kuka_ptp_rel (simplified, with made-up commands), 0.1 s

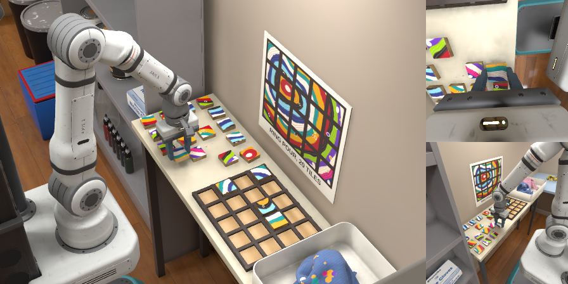R joints -14 5 137 0 38 104, 380 76 847, 0 0 -100, -100 0 0, 43. Torso joints 372. Camera -172 -1079 2057, 37 64 -68, 87 -50 0

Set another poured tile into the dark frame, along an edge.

PTP_REL {A1 2.88, A2 0.42, A3 -1.58, A4 -0.20, A5 1.23, A6 -8.05}
GRIP(34.8)
